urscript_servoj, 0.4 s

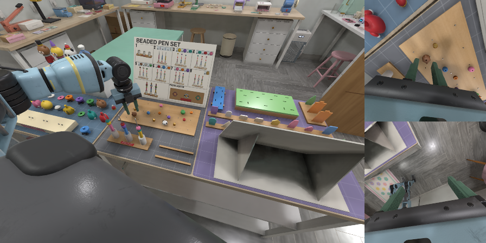R joints 25 116 19 103 120 -99 20, 389 -467 352, 0 0 -100, 0 -100 0, 110. L joints 101 70 -85 87 85 -80 77, 497 492 42, -1 0 -100, 86 -51 -1, 32. Torso joints 401. Base. Head 30 48. Camera 184 39 514, 58 33 -74, 50 -87 0
servoj([0.4413, 2.0254, 0.3359, 1.7947, 2.0874, -1.7317, 0.3522]) # right
rq_move(0) # right
servoj([1.7702, 1.2221, -1.4842, 1.5237, 1.4905, -1.4036, 1.3385]) # left
rq_move(180) # left
set_torso([0.401])
set_base([0.000, 0.000, 0.0000])
set_head([0.5213, 0.8390])

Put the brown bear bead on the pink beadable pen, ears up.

servoj([0.4405, 2.0256, 0.3357, 1.7948, 2.0872, -1.7313, 0.3522]) # right
servoj([1.7636, 1.2192, -1.4854, 1.5189, 1.4865, -1.3953, 1.3350]) # left
set_head([0.5188, 0.8386])
